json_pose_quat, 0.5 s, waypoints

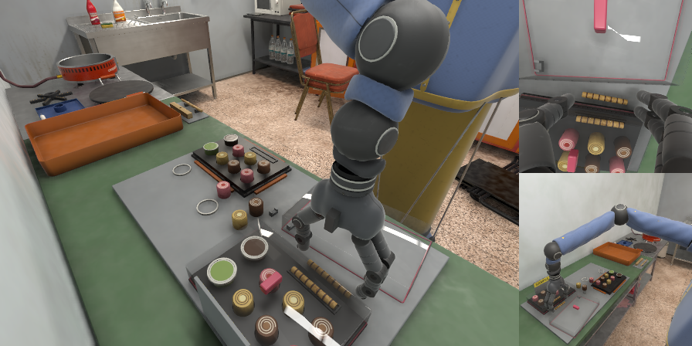R 771 253 65, 0 0 -100, -20 98 0, 105, tips 0 -65 177, 15 63 178, -15 63 178. Camera 1048 423 490, -46 -66 -60, -81 59 -2
{"arm": {"position": [0.771, 0.253, 0.065], "rotation": [0.001, 0.101, -0.995, 0.000], "gripper": 0.105, "thumb": [0.000, -0.065, 0.177], "index": [0.015, 0.063, 0.178], "middle": [-0.015, 0.063, 0.178]}}

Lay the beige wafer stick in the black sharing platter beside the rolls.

{"arm": {"position": [0.770, 0.253, 0.039], "rotation": [-0.002, 0.097, -0.995, -0.002], "gripper": 0.080, "thumb": [0.000, -0.052, 0.177], "index": [0.015, 0.051, 0.178], "middle": [-0.015, 0.051, 0.178]}}
